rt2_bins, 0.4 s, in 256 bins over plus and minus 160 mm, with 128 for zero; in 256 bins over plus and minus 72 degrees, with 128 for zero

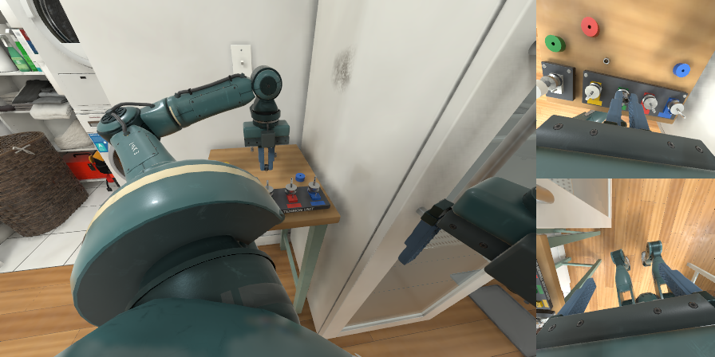R 283 56 167, 0 0 -100, 0 -100 0, 110. L 246 472 109, 1 1 -100, 95 -30 0, 13. Base. Head 65 36. Camera 67 79 378, 34 73 -59, 90 -43 0

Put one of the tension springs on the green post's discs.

0 128 128 128 128 128 128 0 122 110 125 128 128 128 238 128 128 128 128 128
